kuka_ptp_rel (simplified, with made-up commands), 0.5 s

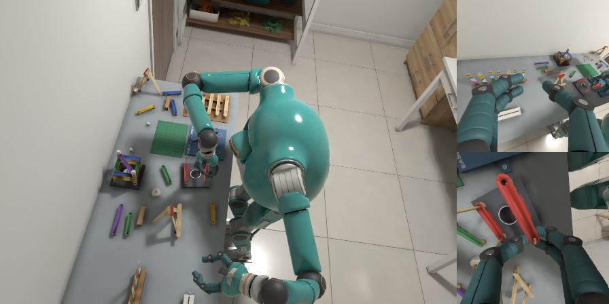R joints 90 24 -73 116 83 -91 -53, 275 48 101, -6 1 -100, -95 31 6, 3, tips 0 -12 144, 12 9 146, -12 9 146. L joints -16 65 77 105 -67 93 -108, 296 534 371, 73 -41 -54, -40 -90 15, 30, tips 0 24 146, 12 -23 147, -12 -23 147. Torso joints 470. Base. Camera 370 858 1421, -12 -57 -81, -99 1 14

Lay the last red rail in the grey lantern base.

R: PTP_REL {A1 -0.69, A2 -0.17, A3 -0.78, A4 -0.25, A5 -1.01, A6 0.50, A7 -0.22}
R: GRIP(0.0)
L: GRIP(29.9)
